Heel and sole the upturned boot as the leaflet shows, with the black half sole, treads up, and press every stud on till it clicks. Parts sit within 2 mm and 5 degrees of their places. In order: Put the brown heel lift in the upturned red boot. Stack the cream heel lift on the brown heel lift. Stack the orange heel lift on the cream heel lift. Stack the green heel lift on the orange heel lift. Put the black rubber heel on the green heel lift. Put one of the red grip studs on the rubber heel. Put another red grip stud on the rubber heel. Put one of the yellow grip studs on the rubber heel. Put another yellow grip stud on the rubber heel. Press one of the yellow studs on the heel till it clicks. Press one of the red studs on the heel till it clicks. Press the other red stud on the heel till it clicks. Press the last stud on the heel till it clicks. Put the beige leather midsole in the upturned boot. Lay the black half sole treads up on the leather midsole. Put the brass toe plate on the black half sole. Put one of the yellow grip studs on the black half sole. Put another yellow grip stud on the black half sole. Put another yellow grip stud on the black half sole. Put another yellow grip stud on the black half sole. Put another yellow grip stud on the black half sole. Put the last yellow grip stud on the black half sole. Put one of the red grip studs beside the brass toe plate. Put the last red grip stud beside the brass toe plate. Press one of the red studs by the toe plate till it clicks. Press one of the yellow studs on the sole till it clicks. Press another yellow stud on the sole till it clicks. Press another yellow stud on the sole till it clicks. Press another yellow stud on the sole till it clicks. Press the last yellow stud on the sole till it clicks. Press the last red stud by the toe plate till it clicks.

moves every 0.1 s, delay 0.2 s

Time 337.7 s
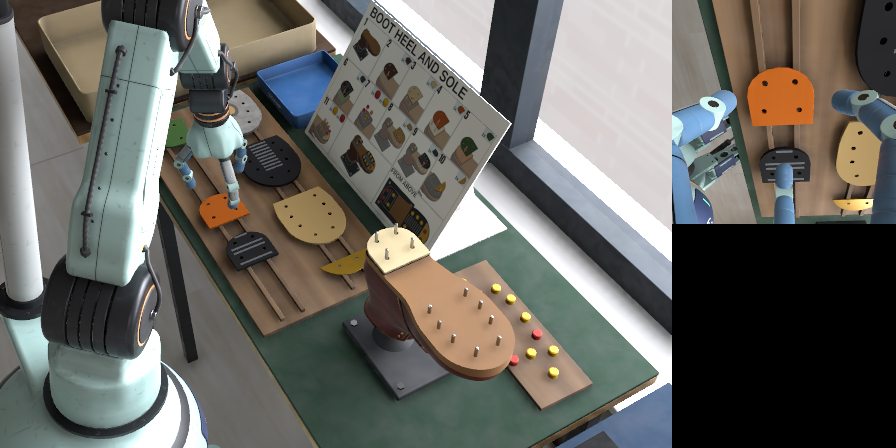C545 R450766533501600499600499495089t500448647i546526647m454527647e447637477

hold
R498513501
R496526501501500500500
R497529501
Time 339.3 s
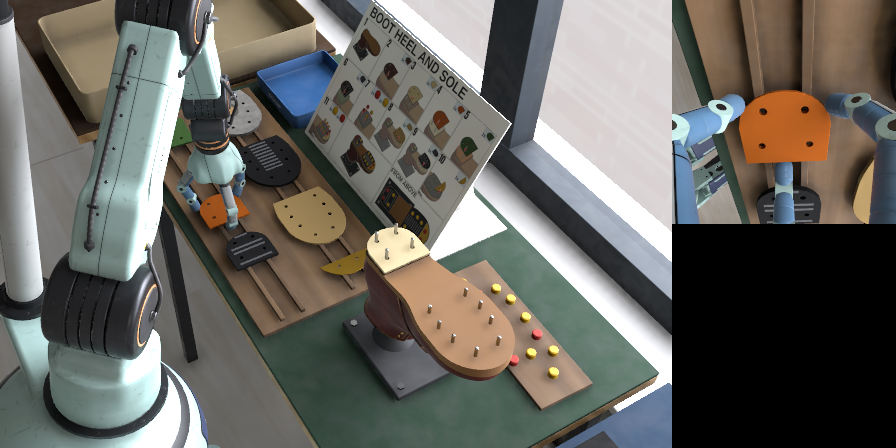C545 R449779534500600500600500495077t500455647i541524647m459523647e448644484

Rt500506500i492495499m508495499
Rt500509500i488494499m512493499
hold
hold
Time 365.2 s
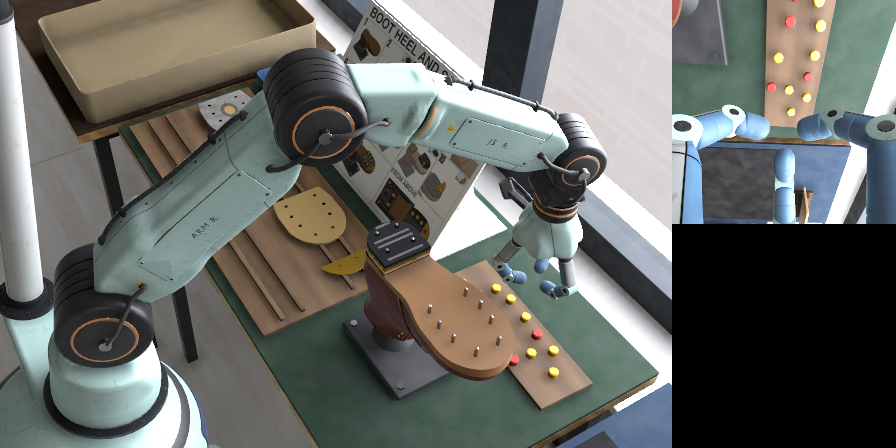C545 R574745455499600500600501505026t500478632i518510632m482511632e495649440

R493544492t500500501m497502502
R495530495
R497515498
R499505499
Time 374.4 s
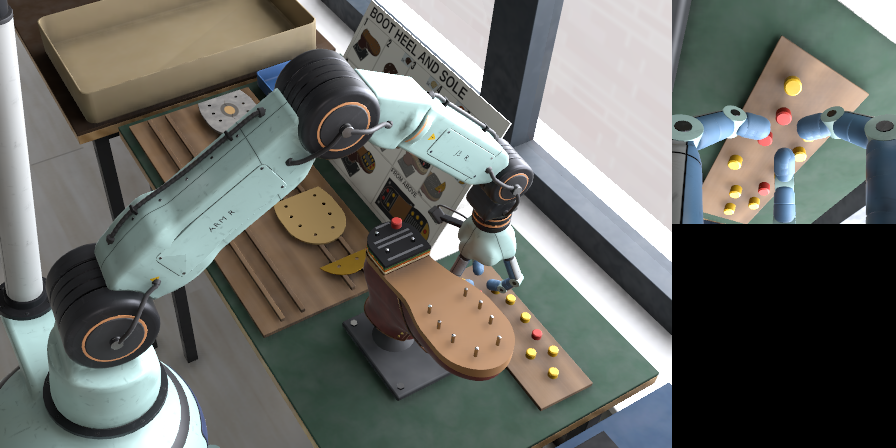C545 R561775483500600500587500548025t500479633i518510632m482511633e498658456

R500512500
R499504499
Rm499500500
Rt500505500i496498500m504497500
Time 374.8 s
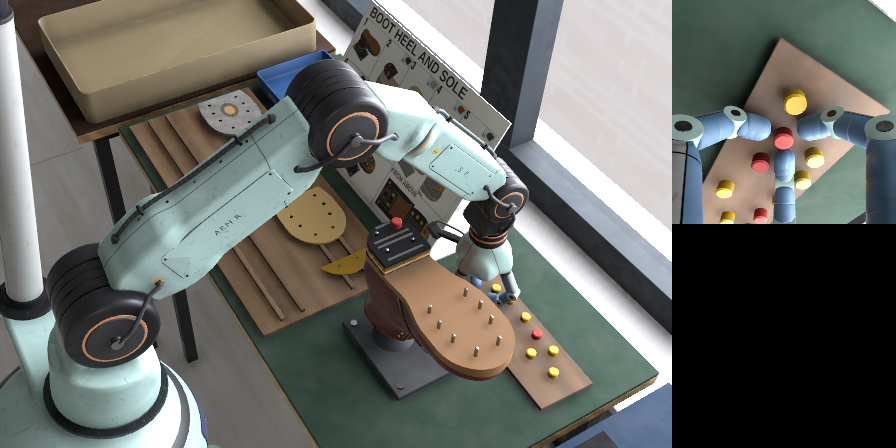C545 R561783483501600500587499548025t500479632i518510632m483511632e500663457

hold
R500502500
Rt500503501i496498501m504498501
Rt500503501i496498501m504498501
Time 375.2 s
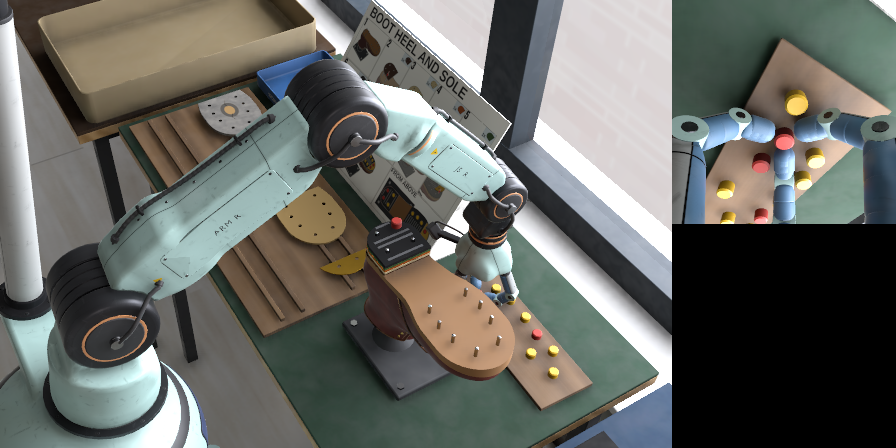C545 R561783483501600500587499548017t500484632i515509632m485509632e500663457

Rt500503501
Rt500500499i498499498m502499498
Rt500502498i495497496m505497496
Rt500504496i492495493m508495493
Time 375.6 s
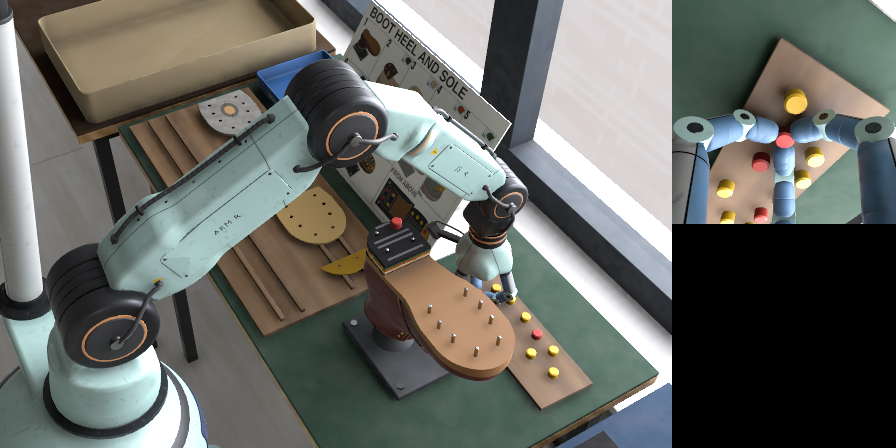C545 R561783483501600501587499548013t500486633i513507633m488507633e500663457

Rt500505497
Ri493496495m507496495
hold
hold
R500489500
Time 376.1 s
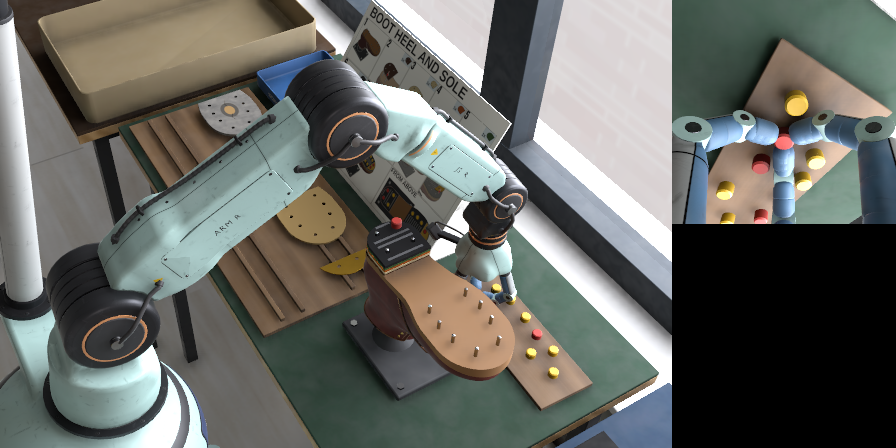C545 R561784483501600500587499548011t500486631i512507631m488506631e500663457

R501476500
R501459498
R499446497
R495437496
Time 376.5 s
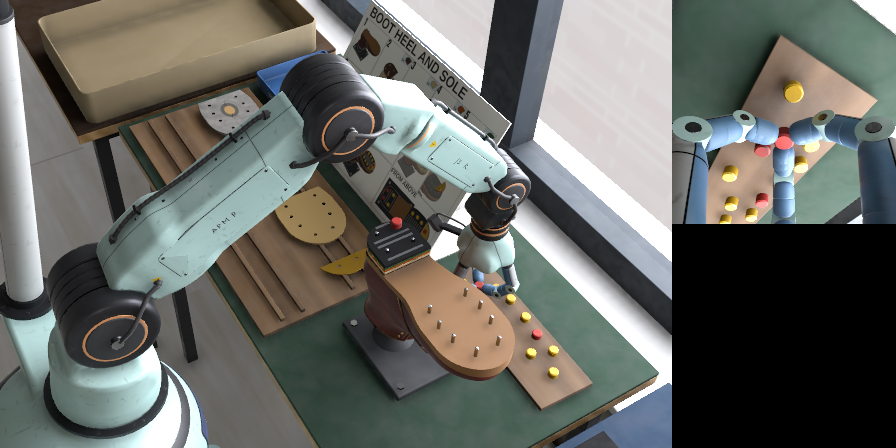C545 R561777483501600500587499548011t500486631i512507631m488506631e499660456

R491434494
R484435492
R476437490499501501500
R466443489
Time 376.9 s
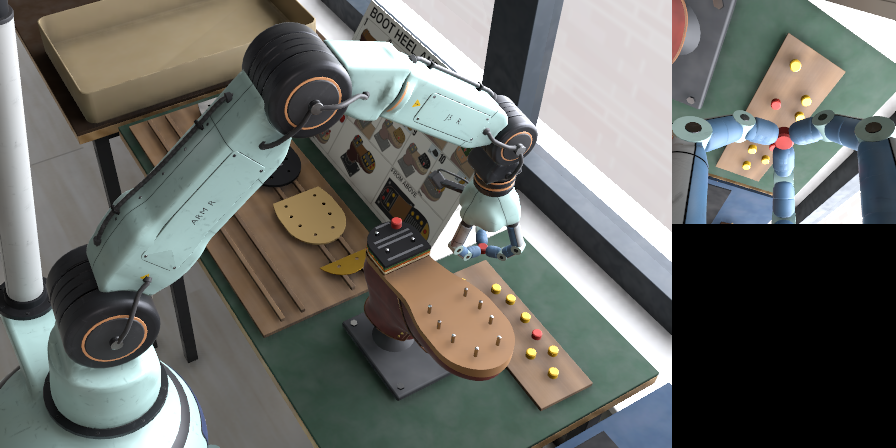C545 R558750481501600501587498548011t500486631i512507631m488506631e489647451

R458450487
R450461485
R443472484500501501500
R442488485
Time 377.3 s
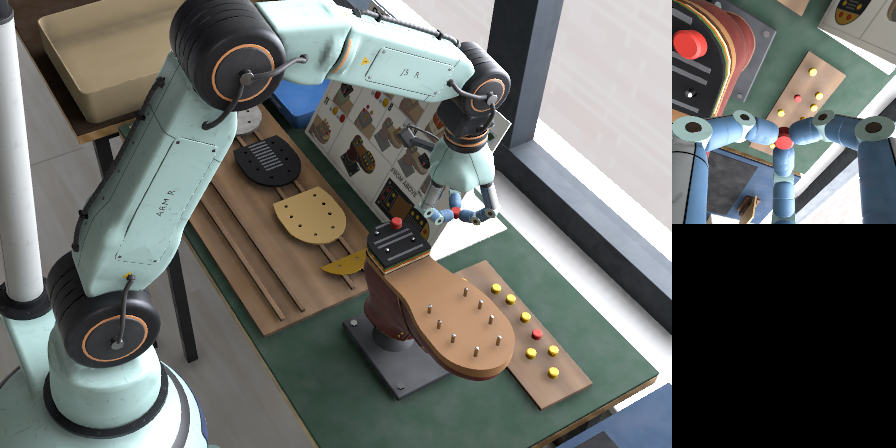C545 R543726476501600500588499548011t500486631i512507631m488506631e471631444

R447502487
R463513492
R479518495
R491513498
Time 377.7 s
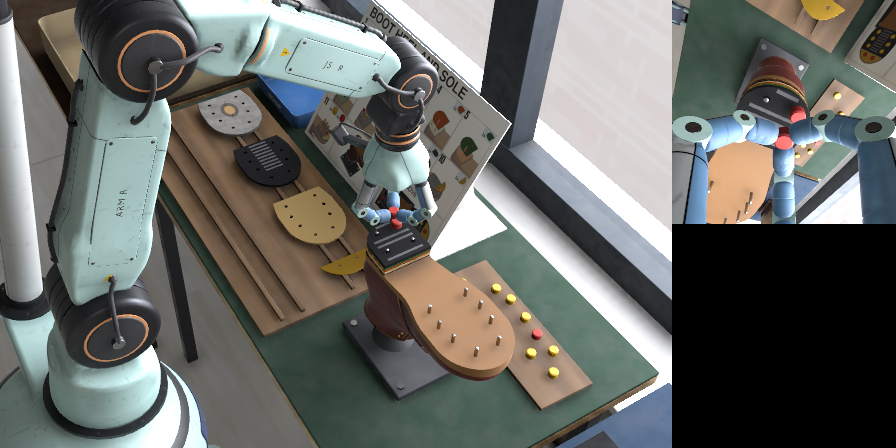C545 R520722470502600501588498547011t500486631i512507631m488506631e451621435

hold
hold
hold
R500502500500500501500
R501504500
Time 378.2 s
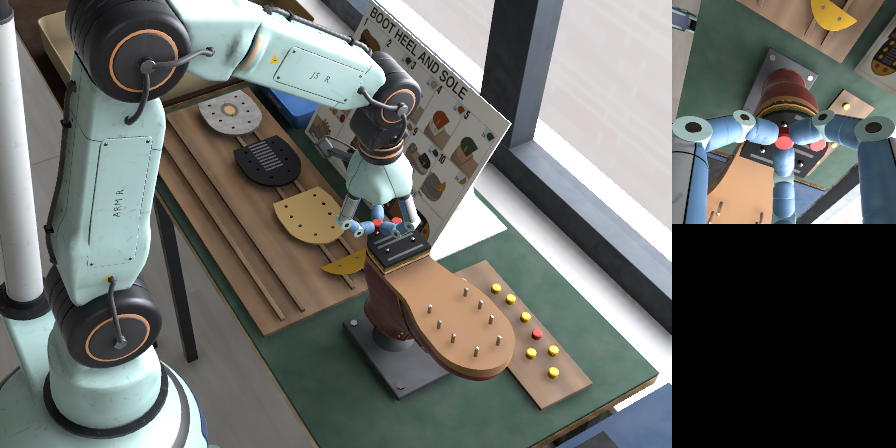C545 R516727469501600500588499547011t500486631i512507631m488506631e449621434

R501505500
R500507500
R500507500
R500506501
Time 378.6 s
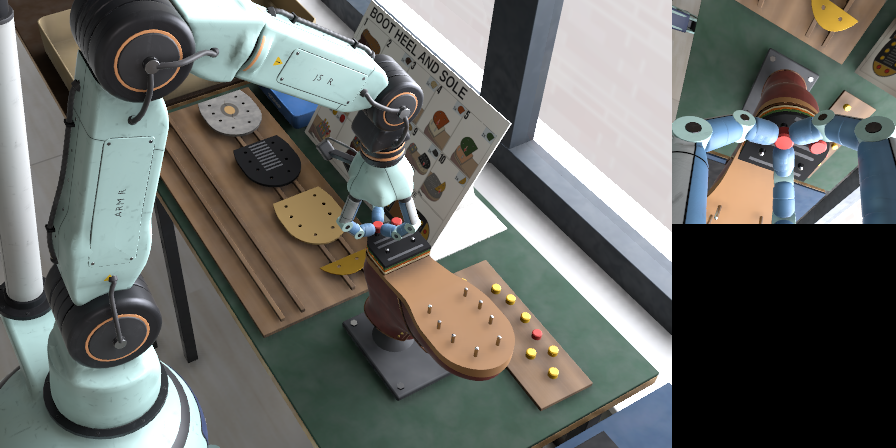C545 R516728469500600500588500547011t500486631i512507631m488506631e450621434

hold
R500501500
hold
hold
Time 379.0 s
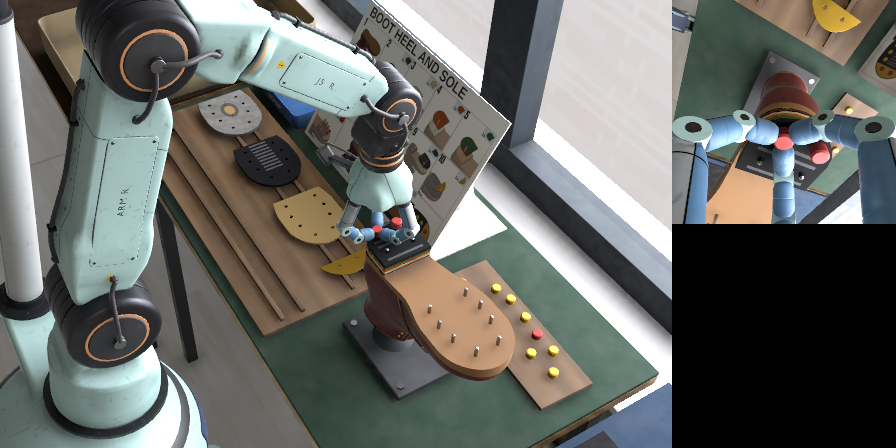C545 R516730469500600500588500547011t500486631i512507631m488506631e451621435

Rt500502498i497498498m503499498
Rt500501500i499500500m501500500
Rt500498500i502501500m498501500
Rt500496500i503502500m496502500
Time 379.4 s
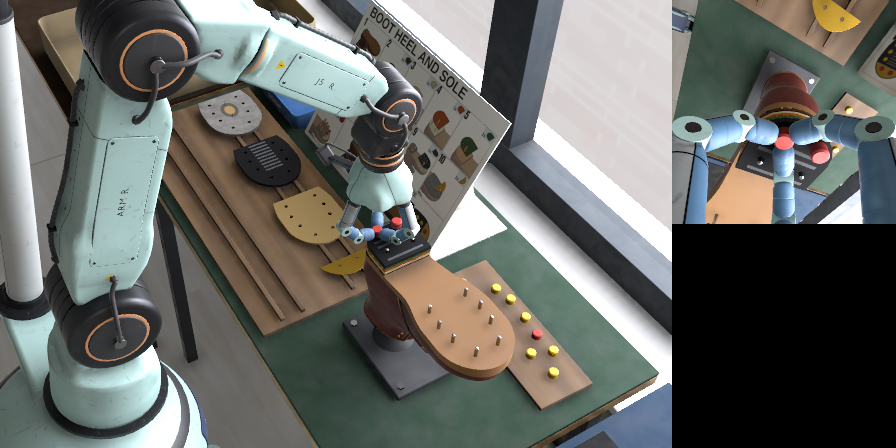C545 R516730469500600500588500547012t500486631i512507631m488506631e451621435

Rt500496500i503502500
Rt500497500
Rt500498501i502501501m498502501
Rt500498501i502501501
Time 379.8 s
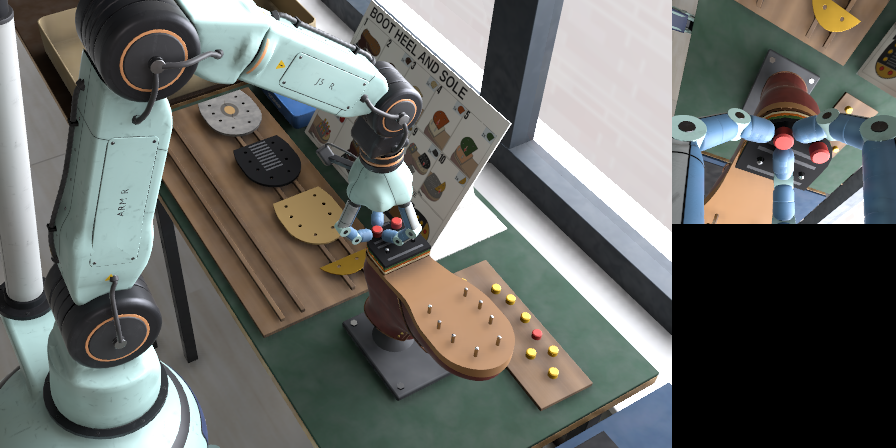C545 R516730469500600500588500547020t500482631i515509631m485508631e451621435

R500496500t500498501i502501501m498502501
R501488500
R507484504
R518486510500501500500i501501500
R533490517499502500500
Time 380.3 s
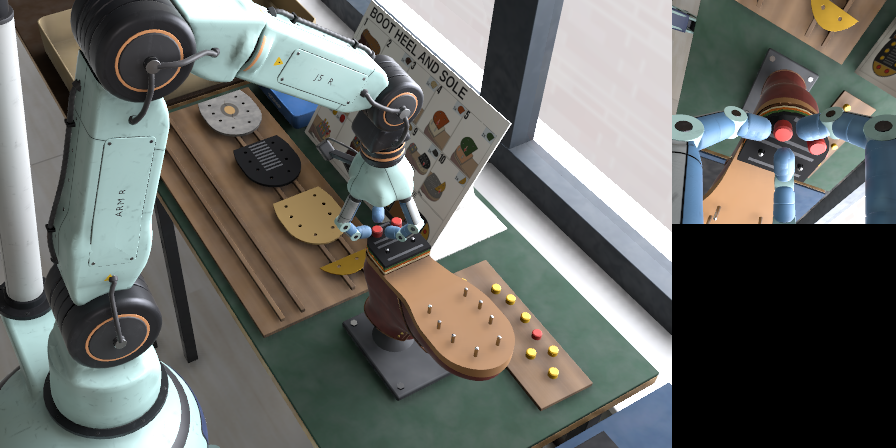C545 R517727469500600500588500547024t500480632i517510632m483510632e450621434

R548495524499503500500
R555504528500504500500
R555513529501505500500
R547524525501505500500
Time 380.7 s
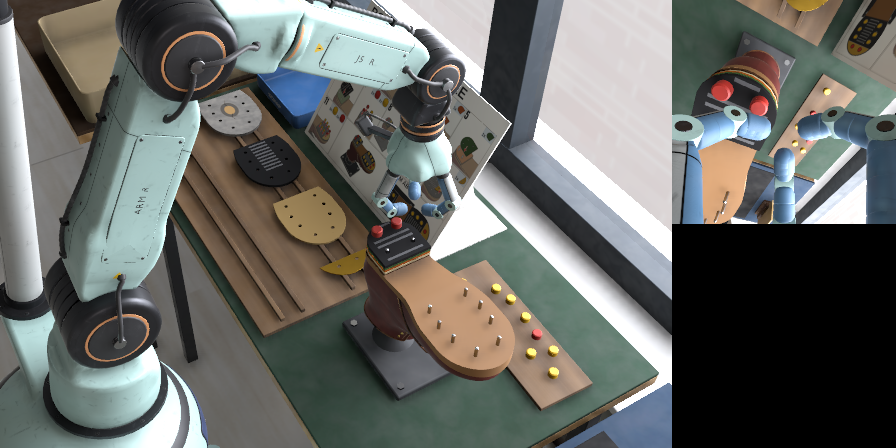C545 R533724478500600499590501544025t500479632i518511632m482510632e459625440

R537536519500505499500
R526548513500505499500
R516560509501505499500
R508565505501505499500
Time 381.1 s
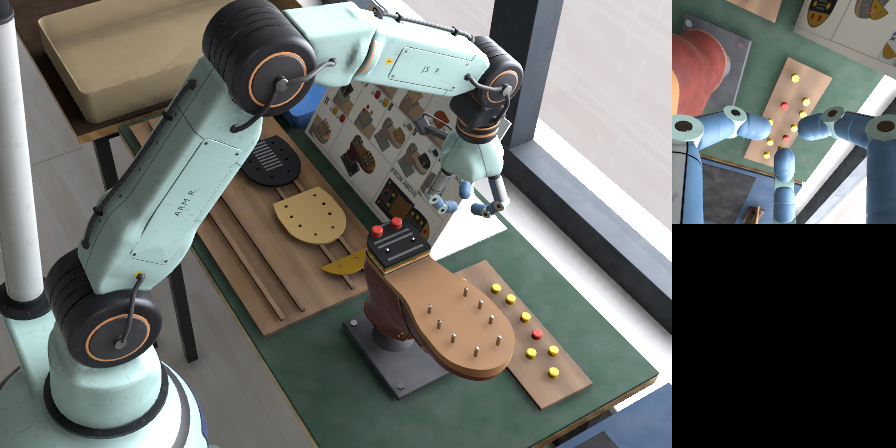C545 R552736487499600499593502537025t500479632i518511632m482510632e479638450

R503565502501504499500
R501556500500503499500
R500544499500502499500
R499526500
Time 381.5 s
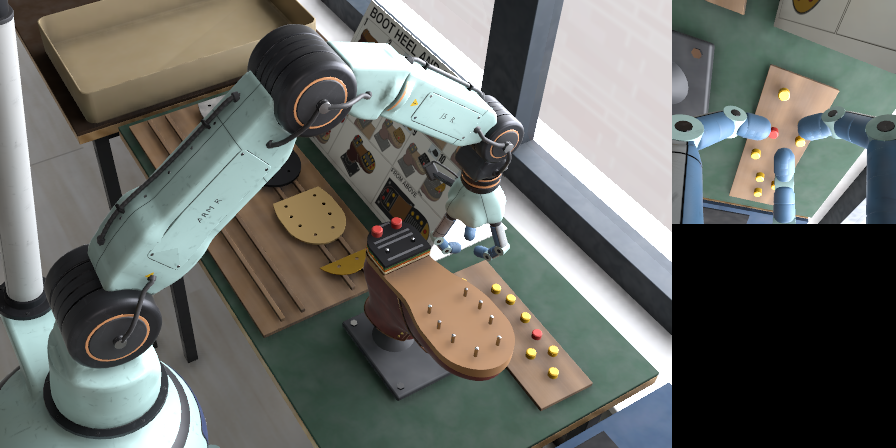C545 R555763489498600500595502531025t500479632i518511632m482510632e490650456

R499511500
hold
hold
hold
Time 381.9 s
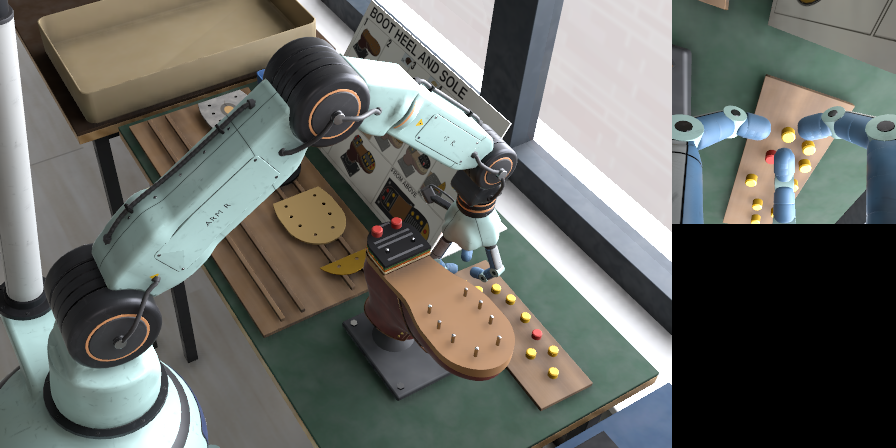C545 R555773489499600500596501529025t500479632i518511632m482510632e494656458

R506500496500499499500
R512500492501497499500
R514501491501496499500
R513501491500496500500
R508500494
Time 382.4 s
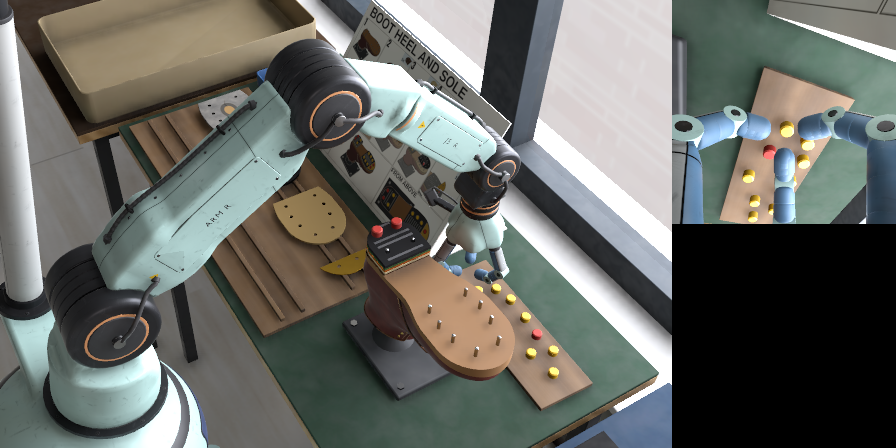C545 R557773488500600500595500532025t500479632i518511632m482510632e495656457

R503500498500499500500
R500500500
hold
R500502500
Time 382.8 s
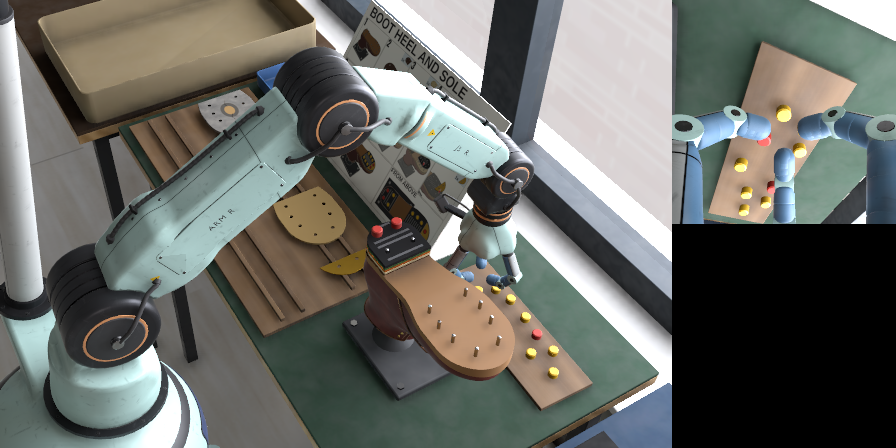C545 R561773485500600501594500535025t500479632i518511632m482510632e497658456

R500512500
R500523500499500500500
R500526500
R501522500
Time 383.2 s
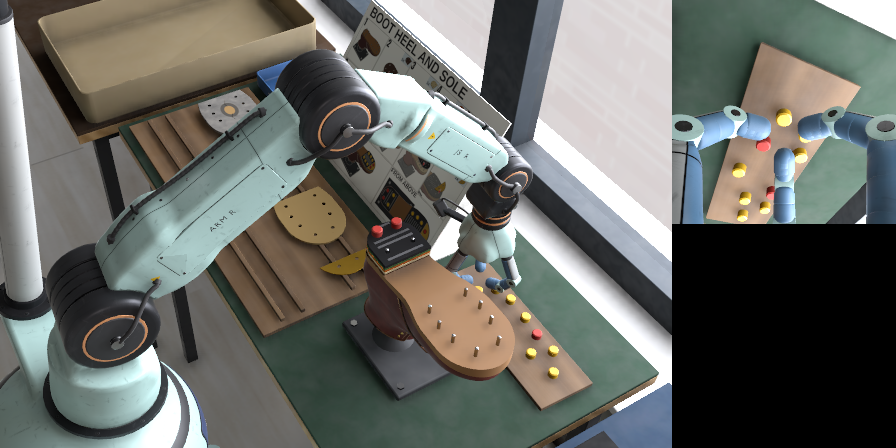C545 R561776485500600500594500535025t500479632i518511632m482510632e498659457

R500512500
R500504500
Rm499500501
Rt500504501i497498501m503498501
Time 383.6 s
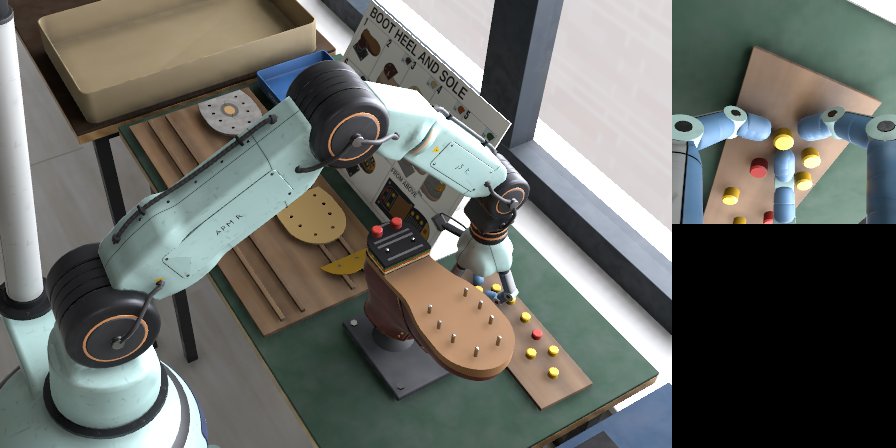C545 R561783485500600500594500535025t500480632i518511632m482510632e501664458

hold
Rt500504501i496498501m504498501
Rt500504500i496497500m504498500
Ri496497500m504497500
Rt500503500i496497500m504497500
